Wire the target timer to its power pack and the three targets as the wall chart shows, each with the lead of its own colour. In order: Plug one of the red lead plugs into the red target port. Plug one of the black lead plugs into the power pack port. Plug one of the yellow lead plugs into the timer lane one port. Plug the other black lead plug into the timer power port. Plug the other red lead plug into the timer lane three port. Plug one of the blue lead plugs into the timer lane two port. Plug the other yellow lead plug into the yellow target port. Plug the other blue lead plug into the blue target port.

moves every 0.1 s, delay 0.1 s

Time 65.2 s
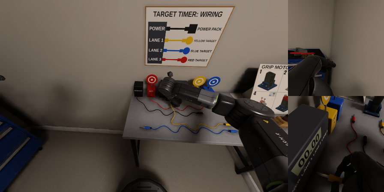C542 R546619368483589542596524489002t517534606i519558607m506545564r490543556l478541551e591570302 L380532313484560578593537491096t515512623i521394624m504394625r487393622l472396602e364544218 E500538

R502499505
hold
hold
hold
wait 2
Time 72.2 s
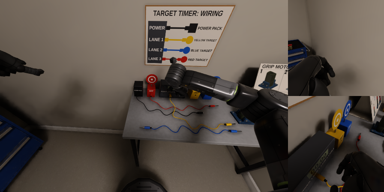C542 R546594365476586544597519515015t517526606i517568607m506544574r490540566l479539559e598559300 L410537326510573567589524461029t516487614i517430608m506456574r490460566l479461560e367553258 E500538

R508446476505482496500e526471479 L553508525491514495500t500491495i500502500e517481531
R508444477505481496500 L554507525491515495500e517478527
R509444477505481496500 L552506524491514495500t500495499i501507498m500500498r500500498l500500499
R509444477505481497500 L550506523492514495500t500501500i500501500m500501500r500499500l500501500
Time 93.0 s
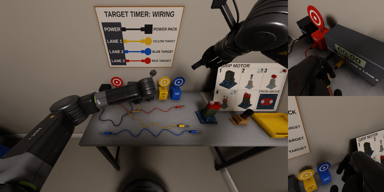C542 R552544343461583540572501570015t517526606i517568607m506544574r490540566l479539559e619537278 L502607359537588529583483448015t517474606i517432608m506456574r490460565l479461559e431572309 E500538

L539499498503521502500
L539499498503521501500
L539499498503521501500e518495502
L539500497502521501500e519495501
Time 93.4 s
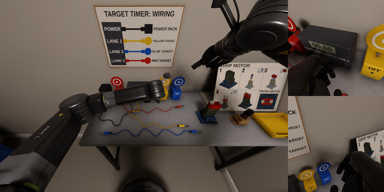C542 R552544343461583540572501570015t517526606i517568607m506544574r490540566l479539559e618537278 L518607358541589520565487425015t517474606i517432608m506456574r490460565l479461559e439571310 E500538

L538503497503521501500e519497501
L538507497503521501500
L538510498503521501500
L537511498502520502500
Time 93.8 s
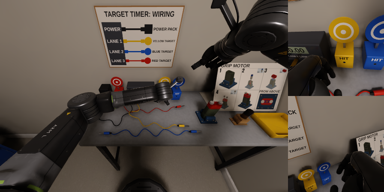C542 R552544343461583540572501570015t517526606i517568607m506544574r490540566l479539559e618537278 L534609357544589511541491409015t517474606i517432608m506456574r490460565l479461559e446570310 E500538

L535512498502519502500
L529510497502517501500
L521507498502512500500e513501498
L511504499501507500500
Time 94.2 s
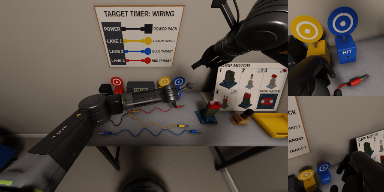C542 R552544343461583540572501570015t517526606i517568607m506544574r490540566l479539559e618537278 L548614356543590501516494401015t517474606i517432608m506456574r490460565l479461559e455572309 E500538

L504501499
L500499499
hold
hold
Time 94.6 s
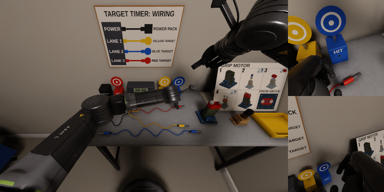C542 R552544343461583540572501570015t517526606i517568607m506544574r490540566l479539559e618536278 L551615356542591499510495401015t517474606i517432608m506456574r490460565l479461559e456572309 E500538

L502502500500499499500
L506506502500497500500
L511512505500494500500
L515516508500493500500
L514518507500493500500
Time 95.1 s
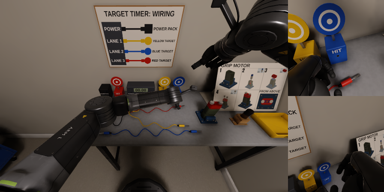C542 R552544343461583540572501570015t517526606i517568607m506544574r490540566l479539559e618537278 L554618357543590501514495401015t517474606i517432608m506456574r490460565l479461559e461573308 E500538

L511516505501494500500
L505514502
L501511501t500497500i500503500
L499508500t501495500i501505500
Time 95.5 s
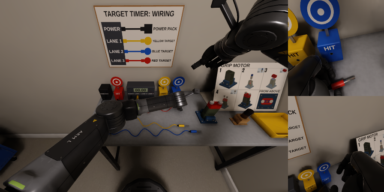C542 R552544343461583540572501570015t517526606i517568607m506544574r490540566l479539559e618536278 L558625360542591504521495402015t517474606i517432608m506456574r490460565l479461559e469577304 E500538

L500505499
L499502499i500505500
Lt500498500i500504501
Li500504501
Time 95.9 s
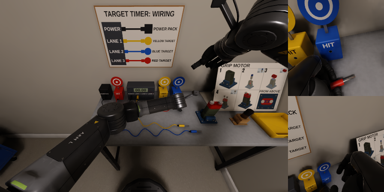C542 R552544343461583540572501570015t517526606i517568607m506544574r490540566l479539559e618537278 L559627361543590505521495402007t518469606i518437607m506456574r490460565l479461559e470577304 E500538

Lt500497500i501504501
Lt500497500i501505500
Lt500501500i500502500
Lt500498498i500502498m500500499
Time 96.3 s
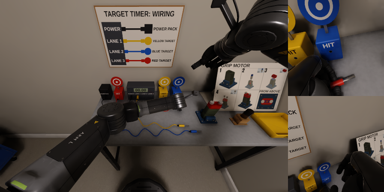C542 R552544343461583540572501570015t517526606i517568607m506544574r490540566l479539559e618537278 L559627361542590505521495402003t518467607i519442608m506456574r490460565l479461559e469577304 E500538

Lt501494496i501505497m500500497r500499498l500500497
L499499498t501490495i501507496r500500497l501500497
L499495498t501492496i501507497m500500497r500500497
L497489498499499500500t501493498i501507498m500500497r500500497l501499498
